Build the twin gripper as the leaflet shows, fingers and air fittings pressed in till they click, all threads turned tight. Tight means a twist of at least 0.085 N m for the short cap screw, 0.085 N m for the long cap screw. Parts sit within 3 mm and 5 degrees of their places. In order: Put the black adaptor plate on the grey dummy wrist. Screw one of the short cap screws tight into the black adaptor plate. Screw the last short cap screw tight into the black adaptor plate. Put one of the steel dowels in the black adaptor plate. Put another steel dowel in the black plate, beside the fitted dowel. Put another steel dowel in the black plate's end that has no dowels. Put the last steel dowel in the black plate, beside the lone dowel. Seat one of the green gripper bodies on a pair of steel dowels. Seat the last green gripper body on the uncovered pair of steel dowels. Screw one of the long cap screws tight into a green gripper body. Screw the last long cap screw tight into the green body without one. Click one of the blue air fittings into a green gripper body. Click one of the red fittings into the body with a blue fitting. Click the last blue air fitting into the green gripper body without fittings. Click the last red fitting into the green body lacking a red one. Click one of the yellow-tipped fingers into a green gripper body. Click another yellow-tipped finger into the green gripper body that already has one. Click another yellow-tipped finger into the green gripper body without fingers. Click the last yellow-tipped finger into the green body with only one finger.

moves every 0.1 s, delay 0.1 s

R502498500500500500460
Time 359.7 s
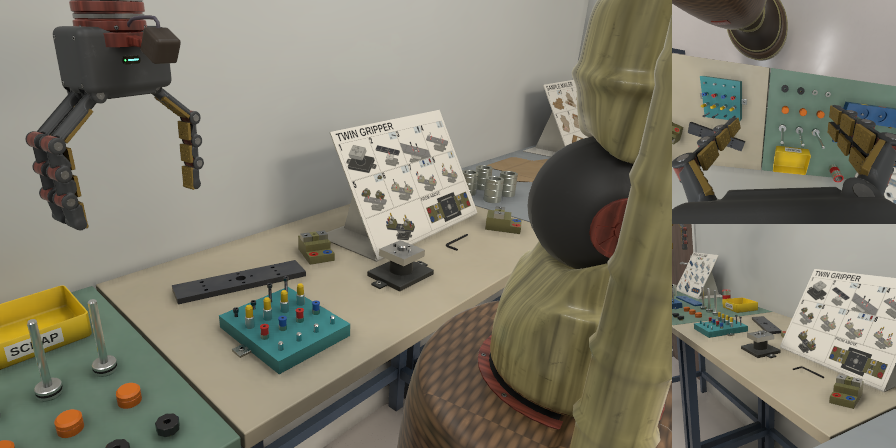C522 R450546381501600500441500419132e544432367

R502501504500499500460
R502505511500498500460
R503512523500496500500
R503519535500493500460
R503525543500490500460
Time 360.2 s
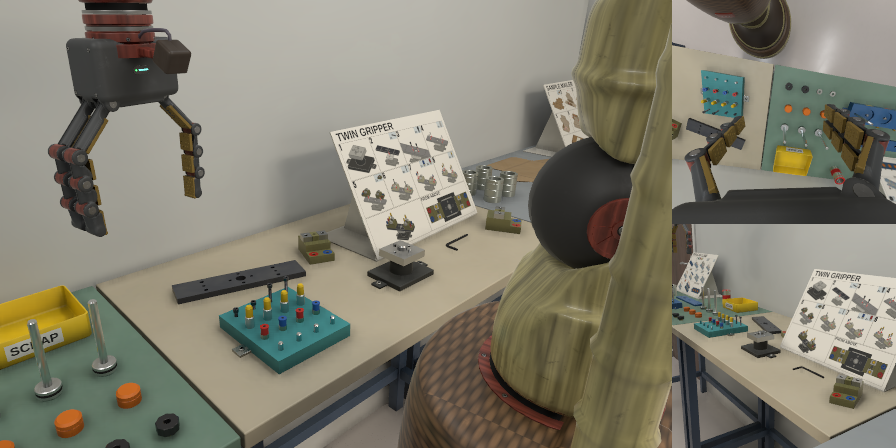C522 R451553392501600499448500415108e540433370

R503526546501488501464
R504526547501486501500
R505526546501484501500
R504526547501483501500
R503527547502483501500
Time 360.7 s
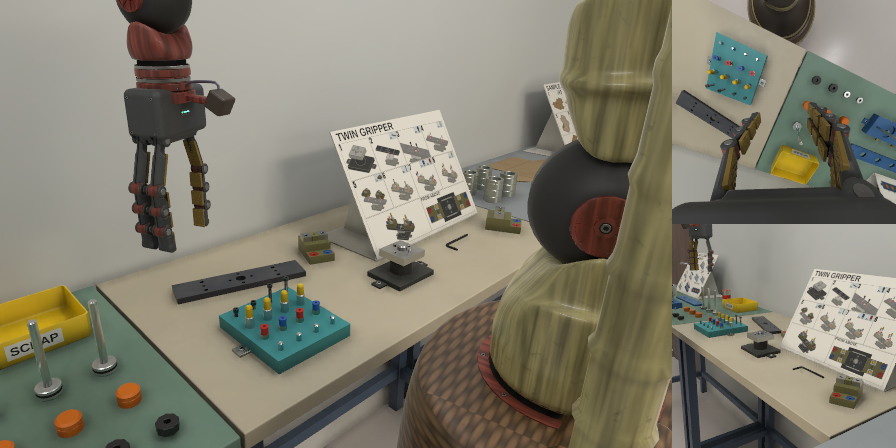C522 R452568417500600499473499404076e531437380

R504528547502482500500
R503527547502481500500
R503526547501481501500
R503526547501482501500
R504526547501482501500
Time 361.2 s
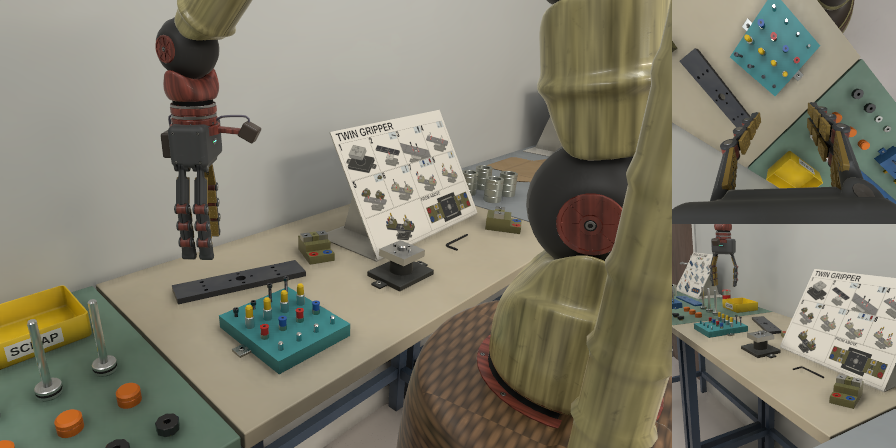C522 R453582439500600499503499400076e521446394

R504527547502482500500
R504527547502483500500
R503527547501484501500
R503526547501486501500
R503526547502487501500
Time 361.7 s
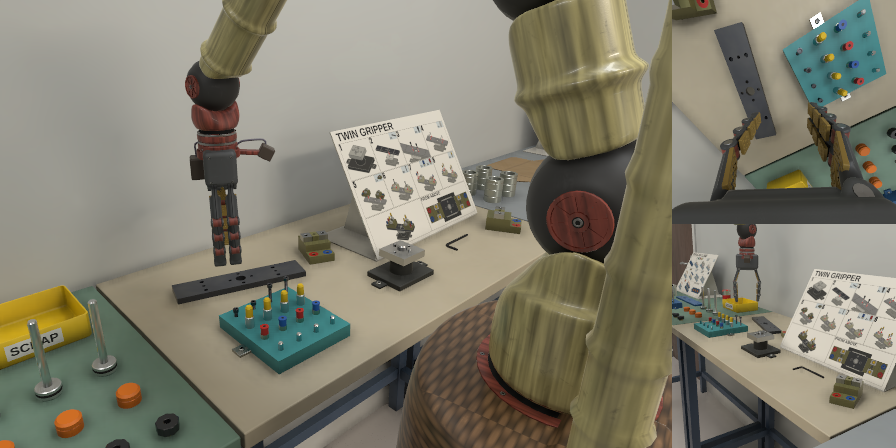C522 R455597464500600499533499405076e513458412

R503526543502489501500
R503525537501491500500
R502523526501494500500
R501521513
R500515503
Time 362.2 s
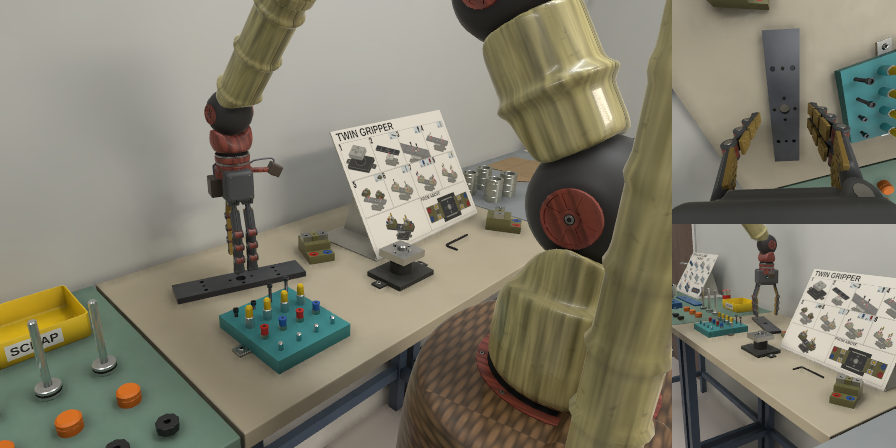C522 R456611480500600499545499411076e509470424

R500506499
hold
hold
hold
hold
hold
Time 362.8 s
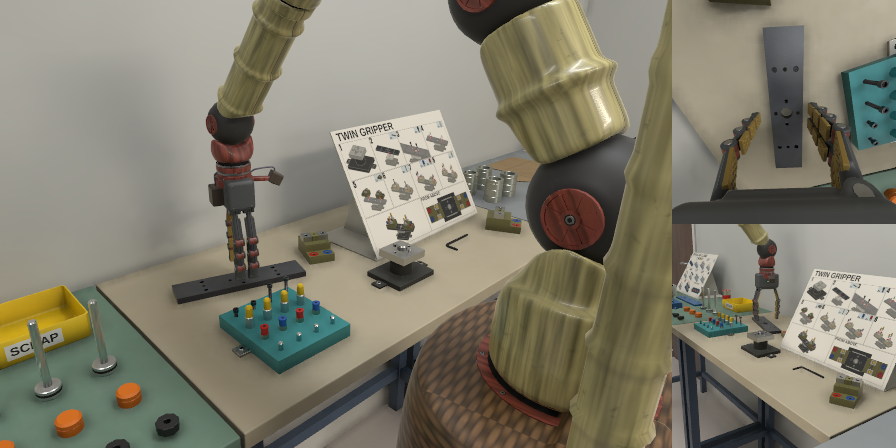C522 R456613480500600500545500411076e508471425

hold
R501497499
hold
hold
R501498499
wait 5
R501504497
R502510496
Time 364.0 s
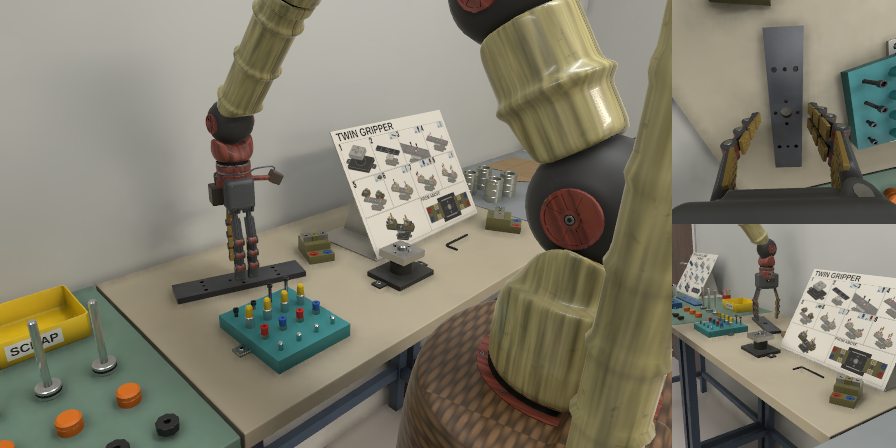C522 R456612480500600500545500411076e508471425

R502514496
R501513498
R501508498
R501502499
hold
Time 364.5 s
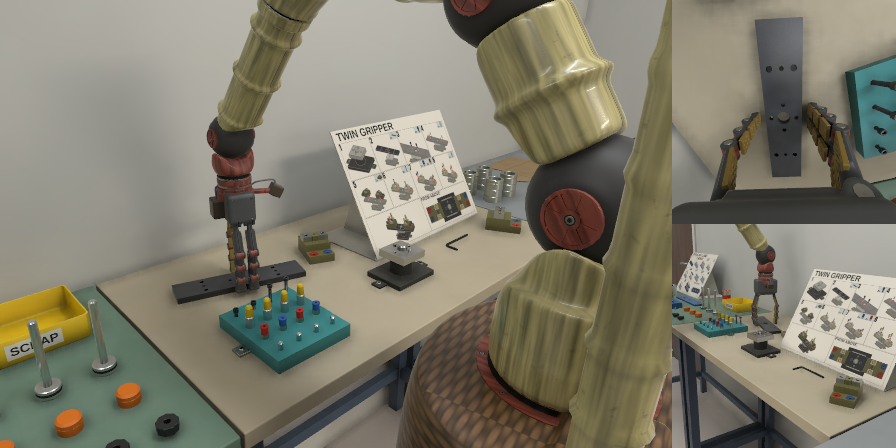C522 R456619479500600500545500411076e507474426

hold
R501499499
hold
hold
hold
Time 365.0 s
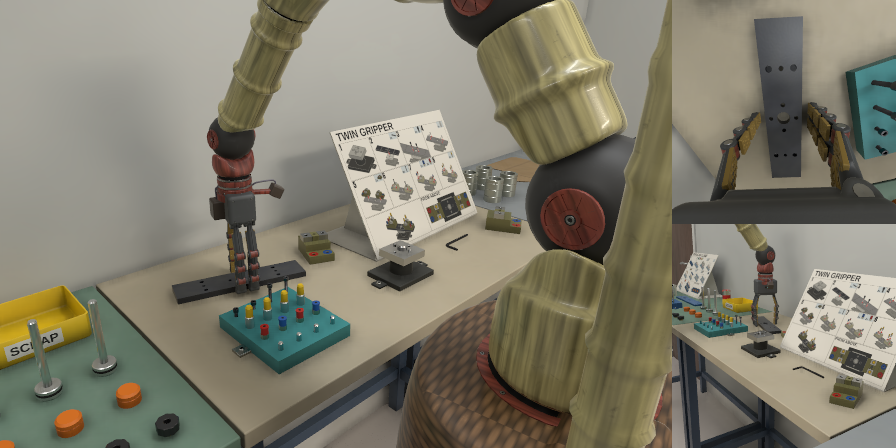C522 R456619479500600500545500411076e507474426

R501498499501500500460
R501498499501500500460
R501498499500500500460
hold
hold
